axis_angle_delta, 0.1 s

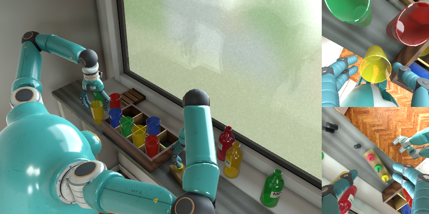R 350 -326 1127, 0 -2 -100, -75 66 -1, 69, tips 0 -44 146, 12 42 146, -12 43 146. L 310 224 1041, 0 0 -100, 55 -84 0, 70, tips 0 44 146, 12 -43 147, -12 -43 147. Base. Camera -138 -776 1868, 49 61 -62, 77 -64 -1

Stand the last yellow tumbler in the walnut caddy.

right position: 0.0 0.0 0.0; gripper: 7.0; thumb: 0.0 0.0 0.0; index: 0.0 0.0 0.0; middle: 0.0 0.0 0.0
left position: 0.0 0.0 -0.2; rotation: -0.10 -0.95 0.30 0.1; gripper: 7.0; thumb: 0.0 0.0 0.0; index: 0.0 0.1 0.0; middle: 0.0 -0.1 0.0
base: 0.0 0.0 0.0
